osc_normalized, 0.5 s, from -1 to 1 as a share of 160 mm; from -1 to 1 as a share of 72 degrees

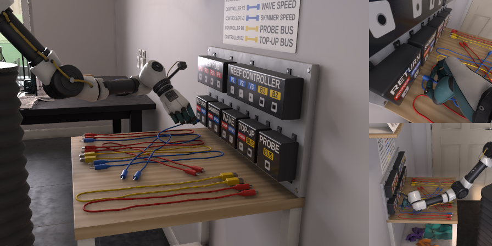R 521 -512 42, 41 -26 -88, -53 -85 0, 0, tips 20 38 106, 19 60 108, 6 45 63, -10 43 56, -22 42 51. Base. Camera -468 -1225 373, 77 58 -26, 61 -80 1

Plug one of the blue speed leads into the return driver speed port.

[0.048, -0.024, 0.022, 0.000, 0.001, 0.003, 1.00, 0.000, 0.000, 0.000, 0.000, 0.000, 0.000, 0.000, 0.000, 0.000, 0.000, 0.000, 0.000, 0.000, 0.000, 0.000, 0.000, 0.000, 0.000]
